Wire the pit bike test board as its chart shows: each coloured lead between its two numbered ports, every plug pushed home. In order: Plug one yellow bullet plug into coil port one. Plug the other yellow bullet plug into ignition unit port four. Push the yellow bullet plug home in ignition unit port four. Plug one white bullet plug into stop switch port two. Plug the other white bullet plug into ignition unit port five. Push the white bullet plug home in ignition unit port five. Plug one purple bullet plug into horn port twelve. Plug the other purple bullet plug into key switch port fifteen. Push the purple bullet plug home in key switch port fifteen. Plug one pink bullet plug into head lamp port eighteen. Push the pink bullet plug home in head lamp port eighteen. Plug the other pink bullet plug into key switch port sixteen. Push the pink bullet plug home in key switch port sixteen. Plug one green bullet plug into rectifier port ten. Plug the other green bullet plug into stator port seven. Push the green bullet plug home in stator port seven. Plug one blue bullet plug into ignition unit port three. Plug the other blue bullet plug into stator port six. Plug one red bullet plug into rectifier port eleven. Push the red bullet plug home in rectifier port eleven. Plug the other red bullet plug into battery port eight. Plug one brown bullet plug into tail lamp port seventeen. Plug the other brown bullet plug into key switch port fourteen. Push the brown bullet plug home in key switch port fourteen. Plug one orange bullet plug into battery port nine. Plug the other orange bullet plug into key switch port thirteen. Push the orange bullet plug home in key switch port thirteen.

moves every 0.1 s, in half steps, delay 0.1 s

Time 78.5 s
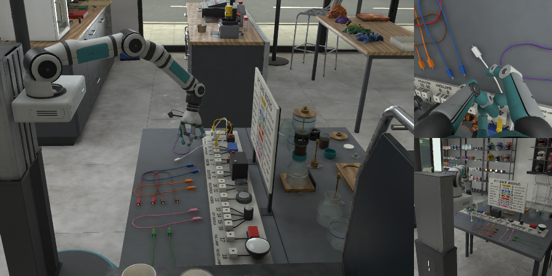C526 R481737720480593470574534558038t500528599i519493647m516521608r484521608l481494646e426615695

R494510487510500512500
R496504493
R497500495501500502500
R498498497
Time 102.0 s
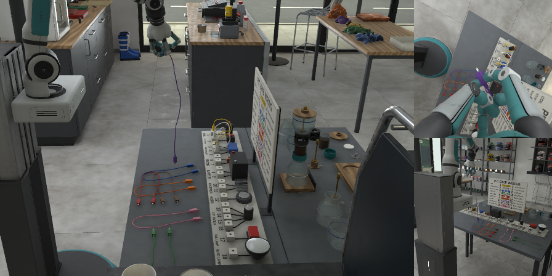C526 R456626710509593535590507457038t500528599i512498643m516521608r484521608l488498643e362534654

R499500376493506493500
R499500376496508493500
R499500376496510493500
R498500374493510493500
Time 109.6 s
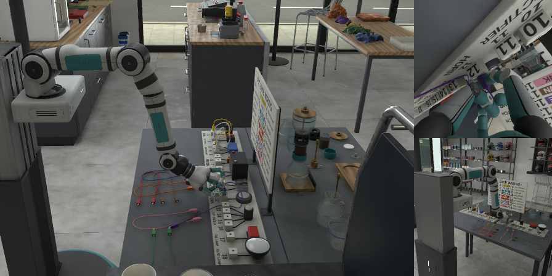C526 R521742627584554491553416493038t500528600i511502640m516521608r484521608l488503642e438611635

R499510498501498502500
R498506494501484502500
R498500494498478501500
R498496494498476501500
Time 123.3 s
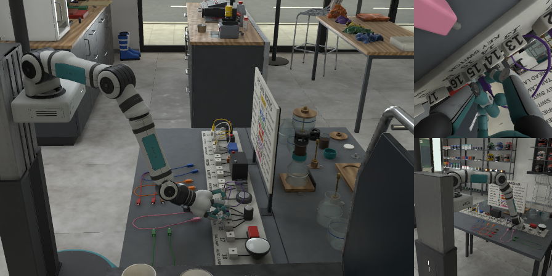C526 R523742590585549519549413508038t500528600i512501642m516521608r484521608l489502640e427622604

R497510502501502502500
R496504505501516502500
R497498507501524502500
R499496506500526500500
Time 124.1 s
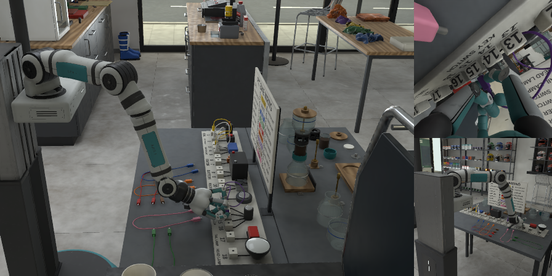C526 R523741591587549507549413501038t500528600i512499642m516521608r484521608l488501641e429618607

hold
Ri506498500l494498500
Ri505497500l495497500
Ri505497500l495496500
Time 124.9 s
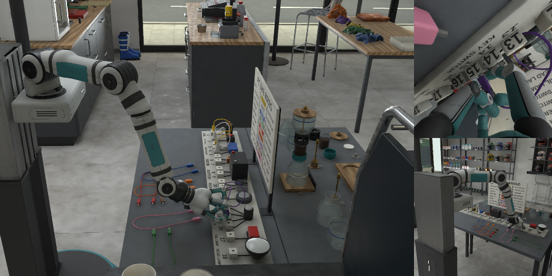C526 R523741591587549507550413501038t500528600i519495642m516521608r484521608l481496642e429618607

Ri496500501l504500501
Ri499500502
Rl500500502
Ri501500502l499499502
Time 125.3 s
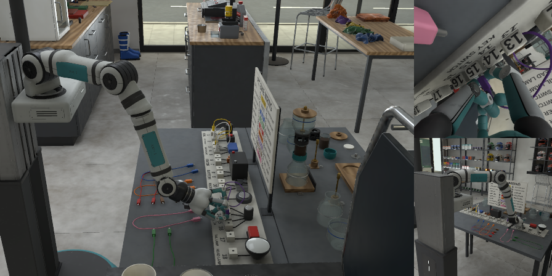C526 R523741591587549507549413501038t500528599i517495646m516521608r484521608l484495645e429618607

Rl498499502
hold
R498494501
R500474500499500503500
R502456499
R500466500
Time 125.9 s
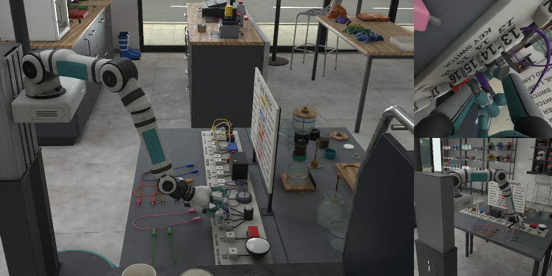C526 R523737590586550506550414501038t500528600i518495647m516521608r484521608l482494646e429616607

hold
hold
hold
Ri494502500l506502500
Ri488504493l512504493
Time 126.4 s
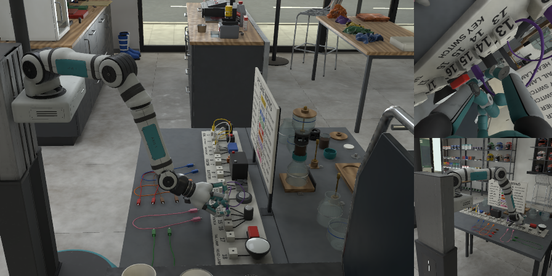C526 R523735590586551506551414501038t500528599i517495647m516521608r484521608l483494646e429612608

Ri488504493l512504493
Ri488504493l512504493
R498498501i488502492l512502492
Ri487500492l512501492
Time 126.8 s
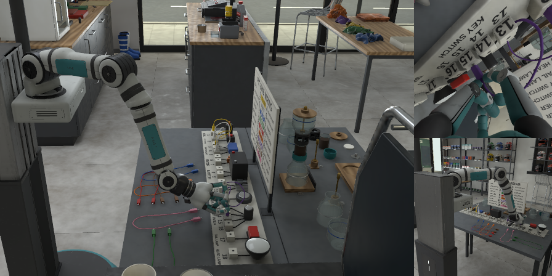C526 R523735590586551506551414501038t500528600i510499644m516521608r484521608l490498643e429612608

hold
hold
Ri488500492
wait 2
R497504499
R497512499500502500500
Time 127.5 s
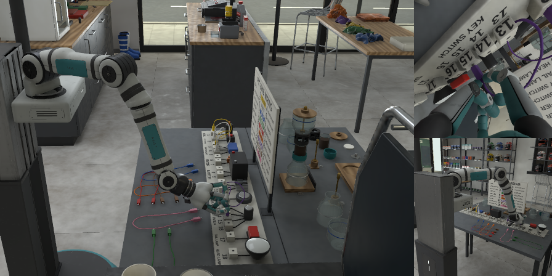C526 R523735590586550506551414501038t500528600i510499643m516521608r484521608l490498643e429612608

R497516502500512500500
R494518506500522500500
R493520507498520501500
R493520504
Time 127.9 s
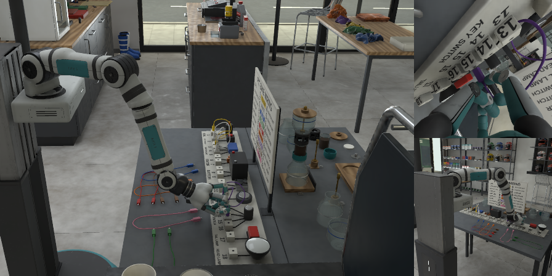C526 R523737590587549498549413496038t500528599i511504642m516521608r484521608l490503641e430613610

R493520500501486502500
R493518497502466503500
R494518494501464504500l512493495
R495514496499472503500
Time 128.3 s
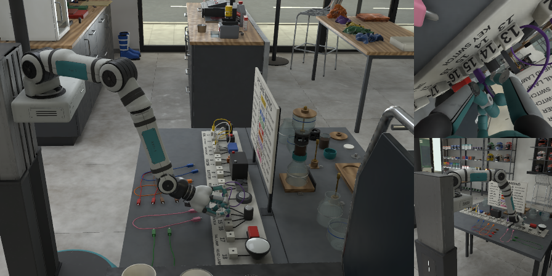C526 R523738590586550509550413503038t500528599i511505642m516521608r484521608l490505641e429616607

R494514502501494502500i487492494l511494495
R493514504501520502500l510494496
R493514507499522503500
hold
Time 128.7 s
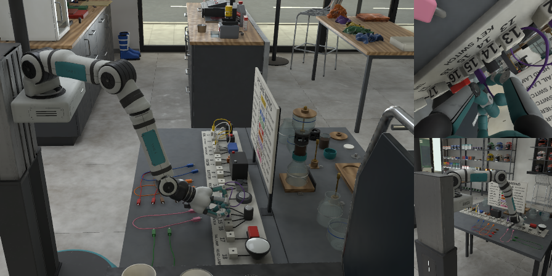C526 R523739590587549508549413502038t500528600i511506641m516521608r484521608l490505641e428617606

hold
Ri497495499l499497501
Ri506498500l494498500
hold
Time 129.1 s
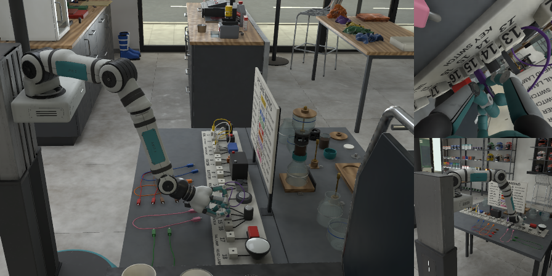C526 R523739590586550506550413502038t500528599i512508640m516521608r484521608l488506640e429617607

Ri505495500l495496500
Ri505496500l495496500
Ri507493503l492493504
Ri503493504l496493504
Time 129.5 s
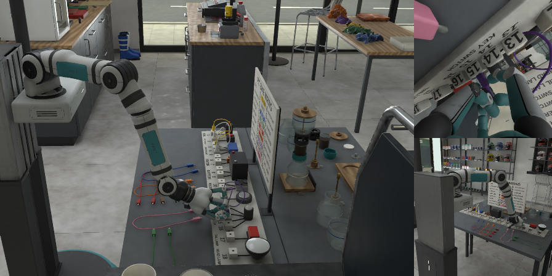C526 R523741590586551506551414501038t500528600i519501641m516521608r484521608l481500641e429617607

Ri499494503l501495503
Ri497496502l503497502
Ri499498502l502498502
Ri500498502l500499502
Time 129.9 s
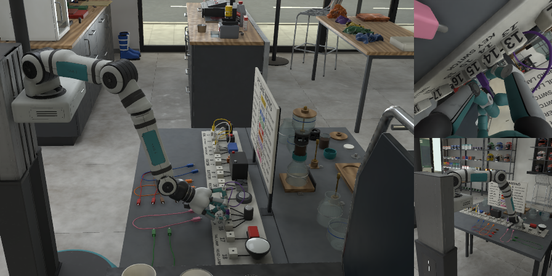C526 R523741590586551506551414501038t500528599i519495645m516521608r484521608l481495645e429617607

hold
R496496501
R487488499501502502500
R474480498501502504500
R460470500492494506500
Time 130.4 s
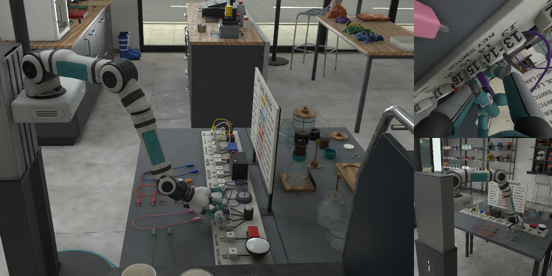C526 R522740590586551506551414501038t500528600i519494646m516521608r484521608l481494647e429616607

R451464501478486507500
R456468505464476507500
R463476510452466508500
R470484513448460508500
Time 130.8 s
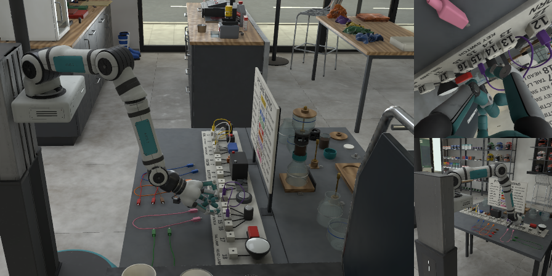C526 R511733591582557506554420525038t500528599i519494646m516521608r484521608l481494647e426602606

R471488514449460507500
R472490516451458506500
R475490517451458506500
R477492515450458504500
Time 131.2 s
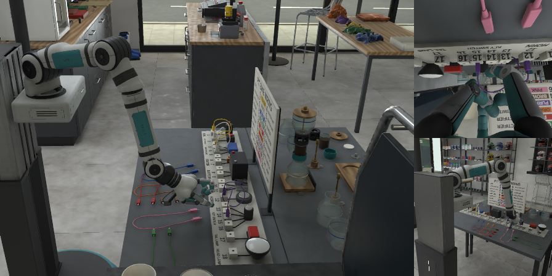C526 R505731594577563507542440568038t500528600i519494646m516521608r484521608l481494647e425596607

R475494517450456504500
R474496515453454505500
R476496514455454504500
R474498512455454504500
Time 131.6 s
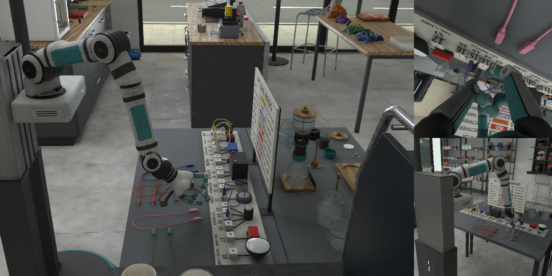C526 R501730596573568508519468593038t500528599i519494646m516521608r484521608l481494647e424592608

R477498513455454504500
R476498514455452504500
R476498514457452504500
R474498512457450504500
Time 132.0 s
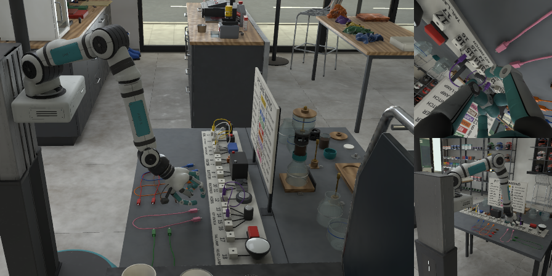C526 R495730600567573509480506598038t500528600i519494646m516521608r484521608l481494647e423588610

R476498511457450504500
R474500512459450503500
R474502512459448503500
R476504511461448502500
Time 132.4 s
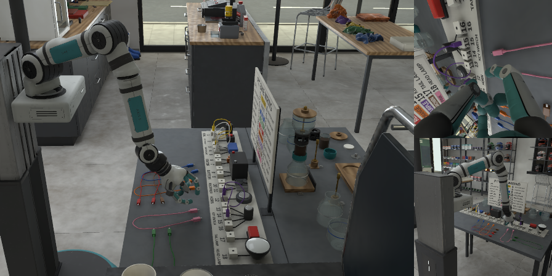C526 R490731602562578510445534577038t500528599i519494646m516521608r484521608l481494647e422585611

R474506512462448504500
R476508511462448504500
R478512510463446503500
R479518512466446503500
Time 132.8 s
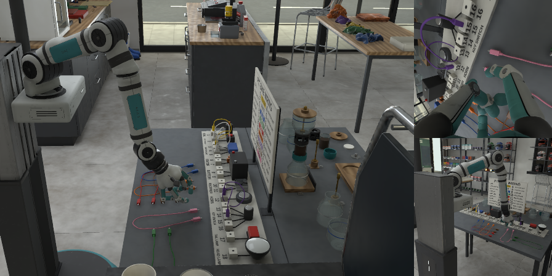C526 R485732604557582509423549542038t500528599i519494646m516521608r484521608l481494647e422584612

R481522510469448504500
R483522507473456503500
R488518503478464503500
R492512503484476501500
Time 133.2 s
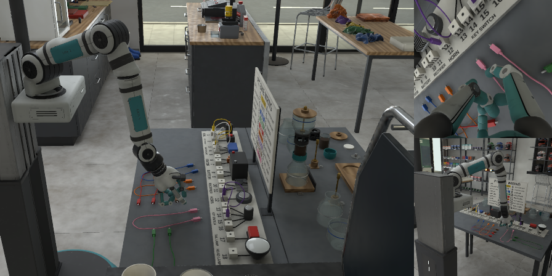C526 R481738606551586510414551495038t500528600i519494646m516521608r484521608l481494647e423587612

R495506503491486501500
R495502503
R497500499500498500500
R497498499
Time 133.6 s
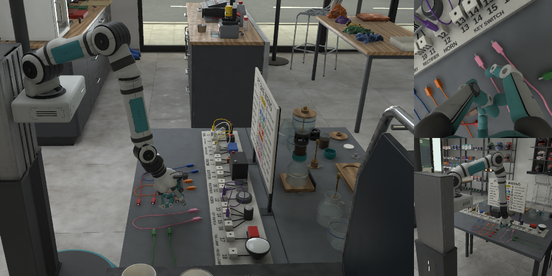C526 R480739607549587510415550483038t500528599i519494646m516521608r484521608l481494647e424587613

hold
R501498502
R511506502499500498500
R521514503499498498500
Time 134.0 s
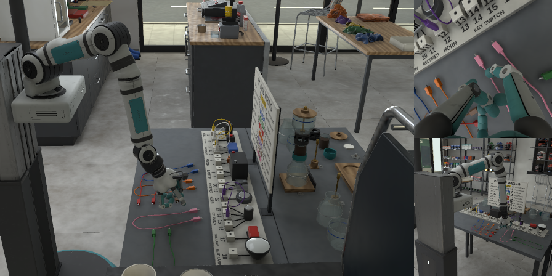C526 R480739607549587510415550483038t500528600i519494646m516521608r484521608l481494647e424587613

R532524505499496498500
R538532506
R530536506500498500500
R517532503
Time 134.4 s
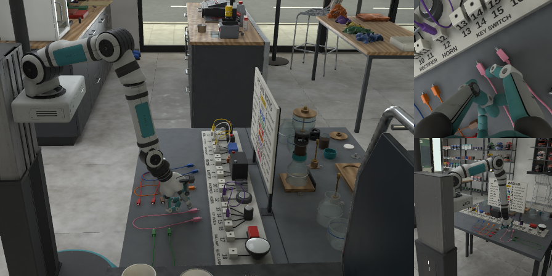C526 R487745608550586511416551481038t500528599i519494646m516521608r484521608l481494647e427594614

R506522501500498500500
R501512502
R500504500
hold
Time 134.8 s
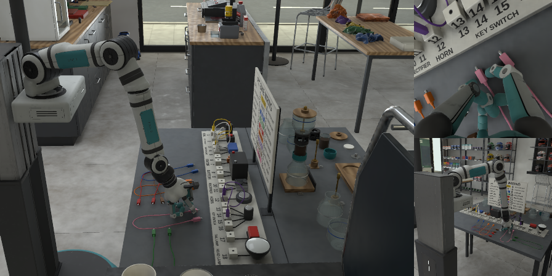C526 R489750608549586512416550480038t500528600i519494646m516521608r484521608l481494647e429600614

hold
hold
R498500501
R498500501498500501500
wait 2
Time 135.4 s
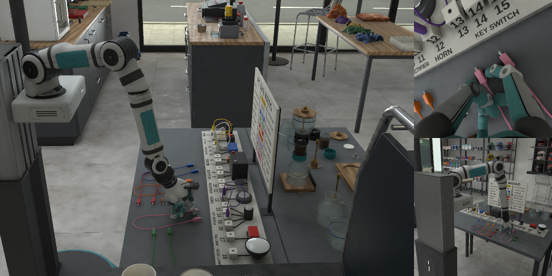C526 R490751608549587511416550480038t500528599i519494646m516521608r484521608l481494647e429600614

R497498499
hold
Ri494502500l506501500
Ri488504493l512504493
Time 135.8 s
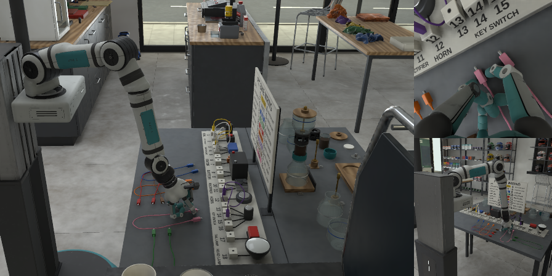C526 R489751608549587511416550480038t500528600i518494647m516521608r484521608l482494647e429600614

Ri488504493l512504493
Ri488504493l512504493
Ri488503492l512502492
Ri488502492l512501492
